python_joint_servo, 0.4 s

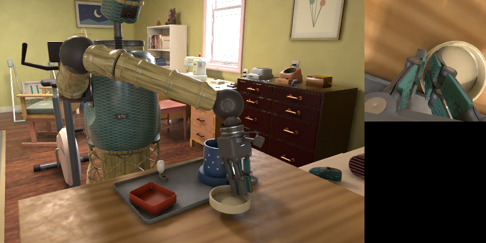R joints 112 -9 62 67 113 60 40, 824 334 55, 24 13 -96, 50 -87 0, 11. Torso joints 459. Camera 1493 42 443, -95 18 -27, 18 98 0
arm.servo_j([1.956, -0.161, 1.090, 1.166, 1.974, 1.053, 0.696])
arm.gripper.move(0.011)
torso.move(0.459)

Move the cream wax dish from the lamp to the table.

arm.servo_j([1.944, -0.164, 1.079, 1.171, 1.962, 1.038, 0.705])
arm.gripper.move(0.007)
